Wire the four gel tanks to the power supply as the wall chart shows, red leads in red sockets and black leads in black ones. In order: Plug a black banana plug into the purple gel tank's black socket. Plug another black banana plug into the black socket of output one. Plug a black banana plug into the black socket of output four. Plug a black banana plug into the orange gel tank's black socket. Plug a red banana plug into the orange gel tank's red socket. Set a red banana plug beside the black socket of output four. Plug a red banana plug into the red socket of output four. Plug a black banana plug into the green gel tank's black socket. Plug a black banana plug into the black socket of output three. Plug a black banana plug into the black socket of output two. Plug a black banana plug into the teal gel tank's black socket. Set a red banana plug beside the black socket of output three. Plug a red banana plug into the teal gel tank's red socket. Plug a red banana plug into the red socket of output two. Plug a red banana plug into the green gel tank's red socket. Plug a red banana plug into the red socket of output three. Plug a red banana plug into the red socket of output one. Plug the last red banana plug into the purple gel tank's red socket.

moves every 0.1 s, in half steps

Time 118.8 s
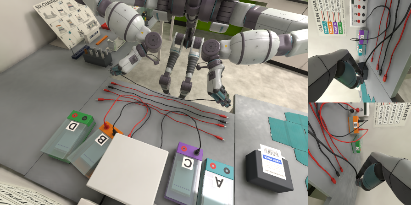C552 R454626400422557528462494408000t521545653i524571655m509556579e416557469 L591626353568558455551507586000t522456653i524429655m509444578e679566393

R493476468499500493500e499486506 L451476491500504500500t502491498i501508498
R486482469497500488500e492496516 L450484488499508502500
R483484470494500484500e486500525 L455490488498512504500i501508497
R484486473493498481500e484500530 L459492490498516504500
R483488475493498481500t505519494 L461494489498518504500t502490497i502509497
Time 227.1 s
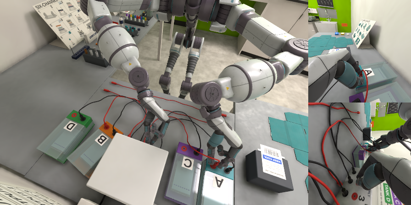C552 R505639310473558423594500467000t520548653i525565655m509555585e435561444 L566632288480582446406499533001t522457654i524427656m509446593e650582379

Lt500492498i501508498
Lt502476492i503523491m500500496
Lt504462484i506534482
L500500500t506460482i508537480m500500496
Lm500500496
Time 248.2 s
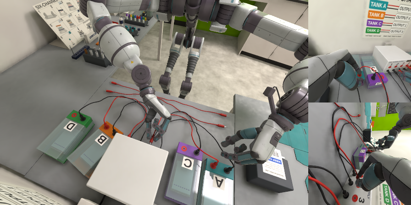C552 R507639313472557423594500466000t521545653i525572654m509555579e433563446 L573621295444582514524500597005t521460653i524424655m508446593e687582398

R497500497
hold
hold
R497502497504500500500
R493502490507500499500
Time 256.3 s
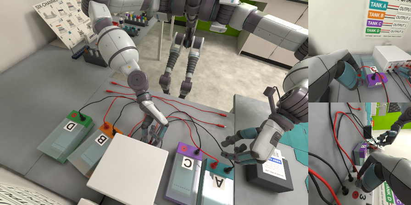C552 R504640306472558423594500466001t522542652i525571655m509555579e436562442 L573621295444582514524500597005t521460653i524424655m508446593e687582398

R503498508i500500499
R505490513t500498500i500502500e496490505 L501496503
R508478521i500502500e495478511 L504480506
R510468531t501498500 L506464511499500497500
R508460544500506500500t501500500i500502500m500500505 L507454523496500485500
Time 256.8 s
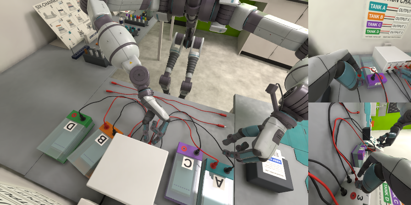C552 R505637310472558423594500466004t521540652i525574655m509555579e434559445 L573619296444582514524500597005t521460653i524424655m508446593e688581398

R506446554500512500500t500500501i499502500m500500507 L508448530492500474500e507454508
R495450573500522500500m500499509 L512456541489500466500e504450506
R483452580498532499500m500500506 L515468544489498462500e502456505
R468464580498538499500m500500506 L515480544489498462500
R458478576498540499500m500500503e469500539 L515494544491498463500
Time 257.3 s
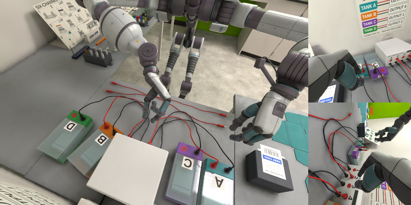C552 R502624331456557431584499446005t522540653i524576655m509554590e425557456 L578608307471596505523502597005t521460653i524424655m508446593e690570401

R453488569498540499500m500500503e477498531 L513502543492500461500
R450492565498540499500e481496527 L511506543490500460500
R447496562498540499500 L511510543489498462500
R444498558500540500500 L511512543491498463500
R444502558500540500500e492502512 L510518540492500461500
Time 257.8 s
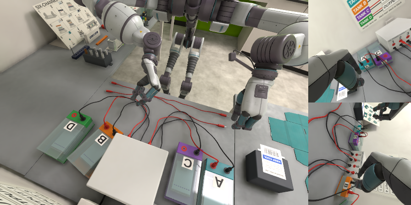C552 R487621349435557450559497419005t522540653i524576654m509554593e419557464 L583610318505600495522504597005t521460653i524424655m508446593e688564400

R445504556499540502500e493498510 L509522537490500460500
R444504555499540502500e497496507 L507524536490498460500
R442506555500540500500e493498510 L507526536492498461500
R440506554498540499500e493502510 L507528536492500461500
R439510556498540499500e490510511 L507534536491500463500
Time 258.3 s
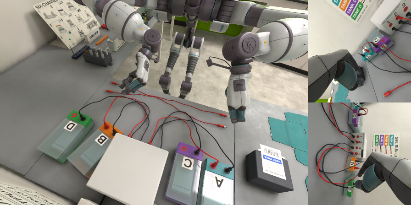C552 R471622366422557475527495404005t522540653i524576654m509554593e416557468 L587616328539591486523505597005t521460653i524424655m508446593e681560396

R436514558500540500500e492508512 L508538535489498462500
R433518559500542500500 L506540534490498460500
R430524560499540502500 L507546532492498461500e447496471
R430534560500538500500 L505550527491498463500e441496470
R443548551500530500500 L504558524491498463500
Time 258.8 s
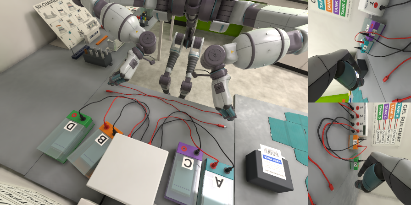C552 R453627384418558503491493401005t522540653i524576654m509554593e412561474 L590626336568571479523507597005t521460653i524424655m508446593e669558389

R459558536502518501500 L502564519492498465500
R476558518502508501500e496524498 L500558509496500480500
R490548507 L500548504499500493500
R501526503 L503526503
hold
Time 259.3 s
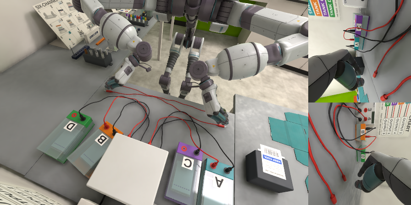C552 R447640389419557510483494402005t522540653i524576654m509554593e411568475 L591639338578558477523507597005t521460653i524424655m508446593e660564384

hold
hold
hold
L501502498
Le496492500
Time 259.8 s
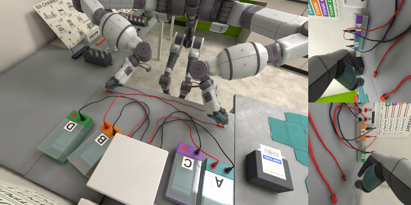C552 R447640389419557510483494402005t522540653i524576654m509554593e411568475 L591639338578558477523507597005t521460653i524424655m508446593e660564384

hold
hold
hold
hold
R499520502 L500514500
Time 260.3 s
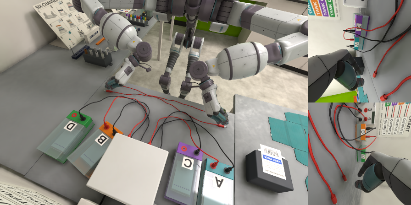C552 R447640389419557510483493402005t522540653i524576654m509554593e411568475 L591639338578558477523507597005t521460653i524424655m508446593e660563384

R498538504500498500500 L500528500500502500500
R497532503 L500536500
R497514501 L499534502501502498500
R499520502500498500500 L499534502
R498538504e499512497 L499532502502502501500
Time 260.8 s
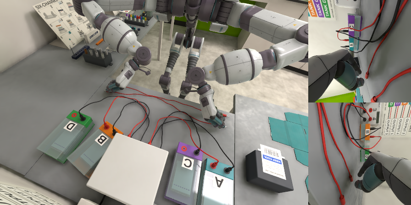C552 R446648390418557509485494401005t522540653i524576654m509554593e410572475 L591648339578557476525506597005t521460653i524424655m508446593e658568383

R498540504500498500500 L499530502
R500530500 L500526500
R500520500 L500520500
R500514500 L500514500e495502497
hold
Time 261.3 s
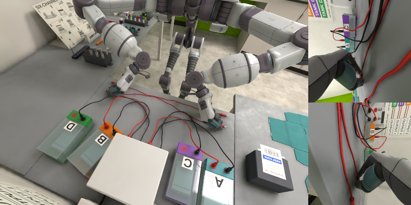C552 R446654390418557508485494401005t520540653i524576655m509554593e411575474 L591654339578558476525506597005t520460653i524424655m508446593e657571382

Ri500501500 L500504500
Lt502494499i501506499m500500498
Lt502488497i502512497m500501496
Rt502499500i499500501 Lt502486496i502514495
L502502501t501493498i501509497m500500496
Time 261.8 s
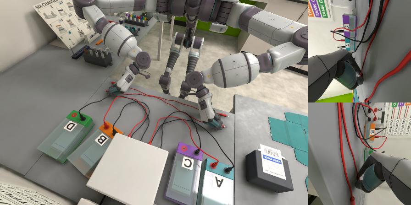C552 R446654390418557508485494401005t520540653i523577655m509554593e411576474 L591654339578558476525506597000t521454652i524427654m508446589e657571382

R500500500t503499500 L502500501t500501501i500501500m500500496
R500498500 Lt500504501i499498501m500500496
L500500500m500499497
Ri500500499 Lt501501500m500499500
Lt501501500i500499500m500500503
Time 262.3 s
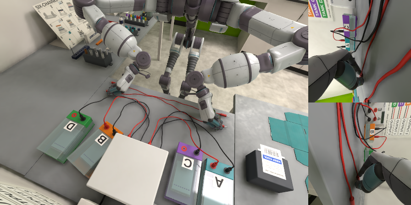C552 R446654390418557508485494401005t521540653i524576655m509554593e410575474 L591654339578558476525506597002t521458653i524426655m508445585e657571382

Lm500501504
Lt500503501i500498500m500500503
L500498500m500500503
Lm500500503
Rt502500501 Lm500500503
Lm500500502
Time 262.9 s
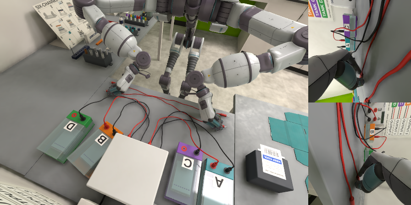C552 R446654390418557508485494401005t521539653i524576655m509554593e410575474 L591653339578558476525506597006t521461653i524424655m509446591e657570382

hold
L500502500
hold
Rt502499500
Lt501499500
R500500500t500505500i500498501 Lt501496500i500502500
Rt500506500i500497501 Lt500494499i500504500
Rt500506500i501495500 Lt500494499i500504500
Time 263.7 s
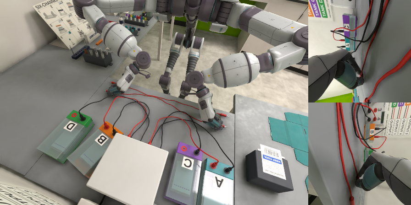C552 R446654390418557508485494401000t522544654i524575656m509554593e410575474 L591653339578558476525506597001t521457653i524426655m509446592e657571382

Rt500506500i501493500 Lt500495500i500504500
Rt500503499i501495499 Lt501500500i500501500
Rt501508497i501491497m500500498 Lt501496498i501505498m500500498
Rt502513495i502487495m500499496 Lt501492497i501509497m500501496
Rt502515495i502486495 Lt501490497i502510497
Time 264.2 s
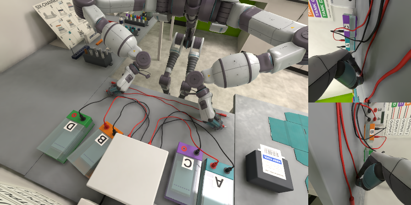C552 R446654390418557508485494401000t521546653i524572655m509553590e410575474 L591653339578558476525506597000t521455653i524428654m509446590e657571382

Rt502516495i502485495m500500496 Lt501490497m500500496
Rt502515495m500500496 Li502510497m500500496
Rm500500496 Lt501489497i501511496m500500496
Rm500500496 Lm500500496
Li502511496m500500496
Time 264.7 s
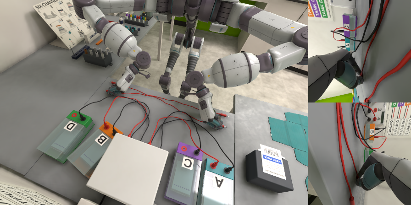C552 R446654390418557508485494401000t521546653i524572655m509554584e410575474 L591653339578558476525506597000t521455653i524429654m509446583e657571382

R500498500m500500496 L500498500t502488496m500500496
R501494498 L500494500i502512496m500499497
R503488499 L497488501m500499498
R504484500m500501498 L497484501t502488496m500498498
R502486501 L497484501
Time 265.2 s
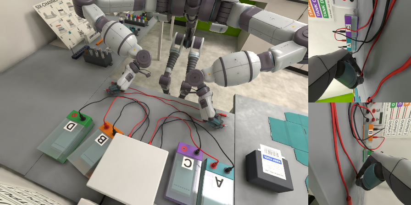C552 R447651390418557508486494401000t521546653i524572655m509554580e410575474 L591651339578558476525506597000t521454652i524428654m509444579e658570382

R500492500 Lt502487496i502513496
R500498500t503514496m500501499
hold
hold
R502484501 L497484501
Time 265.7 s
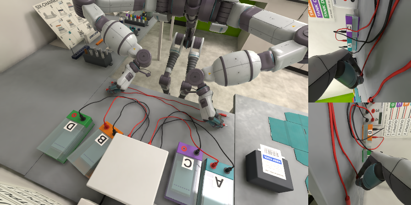C552 R447650390418557508485494401000t521546653i524572655m509555579e410574474 L591650339578558476525506597000t521454653i524429655m509444579e658569383

R504466502 L496466505
R510448507e499470506 L497448512e509472509
R514438513e500464509 L501440522e508466510
R520436524e499470513 L503438532e515464511
R522444534 L505444542
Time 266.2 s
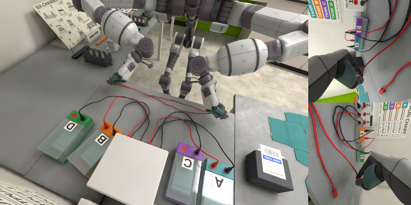C552 R450637393418557508486494401000t521546653i524572655m509555579e410567477 L590637344578558476526506596000t521454653i524429655m509444579e660562385

R523452531t503516495 L500452542
R524458520e506478496 L493458534
R516462499e509474491 L474466519e471470495
R501464478501502498500i503484494 L457470502501500498500e446448493
R483470466498502490500 L442476491501510498500e448454494
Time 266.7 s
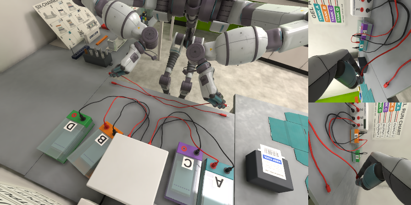C552 R454625396419558508485494401000t521546653i524572655m509555579e410562477 L586626351578558475526506596000t521454653i524429655m509444579e656554385

R467476461496502480500 L435482488500520500500e460474495
R464482464495502473500 L437492488499526502500e476488495
R464484464493502472500 L441492488499528502500e486488498
R465486466493500472500 L446494488499530502500
R464488468493500472500 L449498487499532502500e503508499
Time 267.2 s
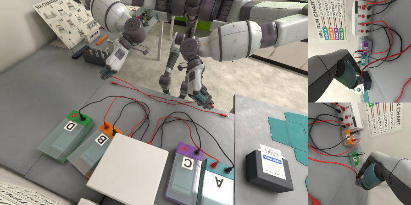C552 R445621385436576507482493402000t522546653i525571655m509555579e406562487 L567623346569558456550507586000t521454653i524429655m509444579e649549384

R466490469493502472500 L450498488499532502500e509510500
R468490470494502471500 L453498487501532503500e510506502
R467492471494502471500 L455498488501530503500
R466492473491502472500 L455498488499530502500
R467492471491500472500 L455498488499532502500
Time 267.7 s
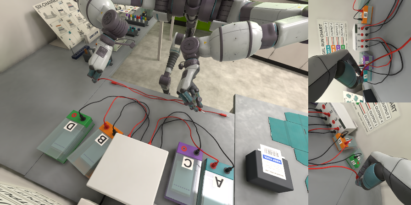C552 R438619376458591503477493403000t522546653i525571655m509555579e403565496 L553622342553558438572507569000t521454653i524429655m509444579e650550384

R467492471493500472500 L458498487499532502500
R468494474493502472500 L458500487499532502500e515498505
R468496474493502472500 L458500485501532503500
R466494473493502472500 L458500485501532503500
R468496474493502472500t504516495i502485495e497508512 L459500488499532502500
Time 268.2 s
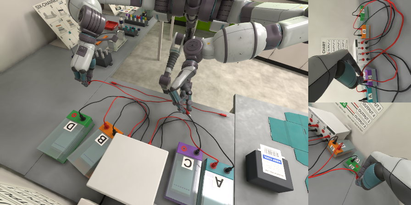C552 R430617369483599498474494404000t522546653i525571655m509555579e401569501 L541622338533558425589508545000t521454653i524429655m509444579e653551385

R469496472493502472500e498504510 L458500485499532502500
R469496472493502472500 L458500485501532503500
R466496473493502472500 L458502485501532503500
R466498473493502472500 L459502483499532502500e510506502
R466498473493502472500t502514495i502486495 L457502482499532502500e504500502
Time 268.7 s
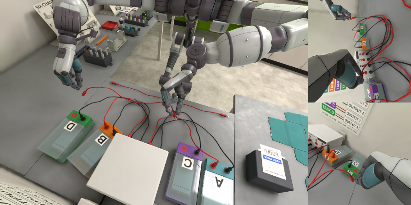C552 R422616361509599492471496404000t524551652i525567654m509555578e400571502 L528622334510557419598508518000t521454653i524429655m509444579e656552385

R467500471493502472500t499508497 L455502483501532503500e504504500
R467498471493502472500t499509496i502490496 L456502482502530501500
R473500477495502478500t498499501i500501501m500499514 L466504484500524500500
R486500487496502489500t498500501i500500501 L485502491499514502500
R497500497i500499501
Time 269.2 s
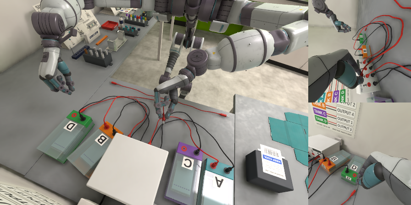C552 R417616355527595488469497405000t522550653i525568655m509554591e400575501 L518622330494557418600509498000t521454653i524429655m509444579e655553385

Rt499500500 L503498499
Rt500506498i501493498m500500499
Rt501513496i502487496m500499496
Rt501515495i502487495
Rt500508497i501493497m500500496
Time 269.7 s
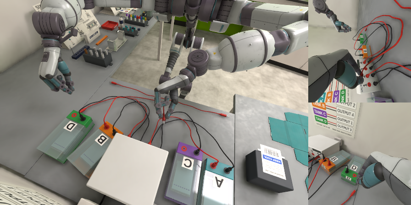C552 R417616355527596488469497405000t521551653i525566655m509554589e400575501 L519622330493557418600509498000t521454653i524429655m509444579e655553385

R502508501498496504500t501504498i501496498m500500499
R504518502497492512500t500496500i500503500m500500502
R505524504495486520500t500489500i499510500m500500505
R505522504493482525500t500488501i499511501
R505518503491478529500
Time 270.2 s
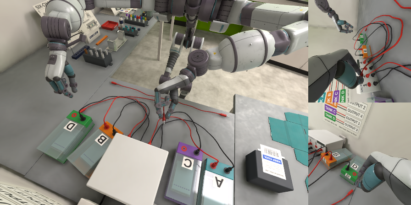C552 R417621356513598485481488403004t521541653i524576655m509554592e400576502 L519622330493557418600509498000t521454653i524429655m509444579e655553385

R507516503493478530500t500497500i500503500
R507516503493478530500
R505516503491478529500i500499500
R505516503491478529500
R505516504491478529500e498500510
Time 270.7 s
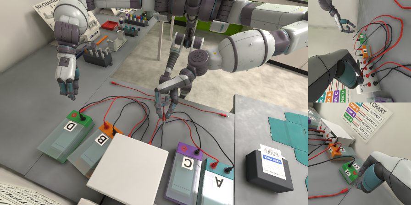C552 R418625356488597478507478403006t521539653i524577655m509554592e399578505 L519622330493557418600509498000t521454653i524429655m509444579e655553385

R505516504493478530500e498496514
R505516504493478530500
R505516503491478529500
R505520504491478529500
R505518504491478529500
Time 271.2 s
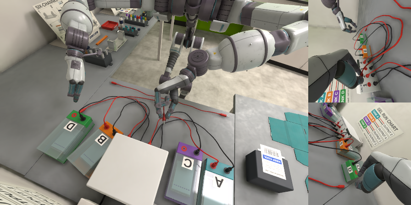C552 R418629356469589467531476408005t521539653i524577655m509554592e399579508 L519622330493557418600509498000t521454653i524429655m509444579e655553385

R505518504491480529500
R505518504491480529500
R505518504493478530500
R503520503493478530500
R501520503491478529500
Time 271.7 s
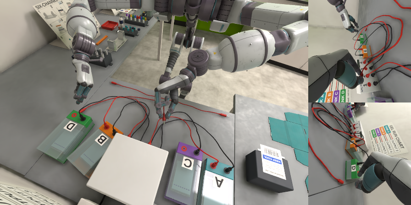C552 R418634357453573451557483419005t521539653i524577655m509554592e398582512 L519622330493557418600509498000t521454653i524429655m509444579e655553385

R503522503491478529500
R502522505493478530500
R500524504493482525500
R501528503493486519500
R502522501497490512500
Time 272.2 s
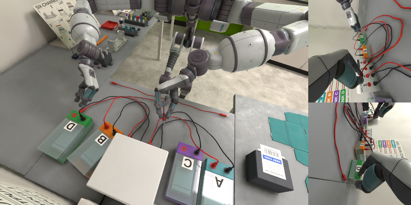C552 R418639357447559439571492430005t521539653i524577655m509554592e398585514 L519622330493557418600509498000t521454653i524429655m509444579e655553385

R500508500
hold
hold
R500520500e500502496
R498542499500498500500
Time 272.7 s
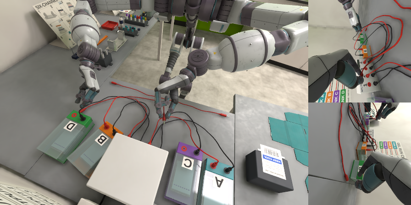C552 R418642357447558438573493432005t521539653i524577655m509554592e398585514 L519622330493557418600509498000t521454653i524429655m509444579e655553385

R498548499
R498544499500498500500
R500538500
R500528500500498500500 Lt503487496i502514495
R499520502
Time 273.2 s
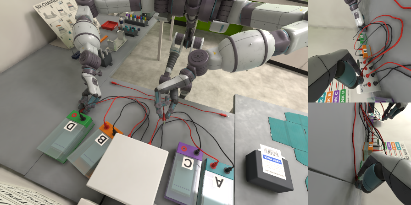C552 R418653357448558437574493433005t521539653i524577655m509554592e398591513 L519622330493557418600509498000t522455653i524429655m509444579e655553385

R499514502
R500508500
hold
Rt501500501
Ri500500499
R498504499t502500501
R498502499
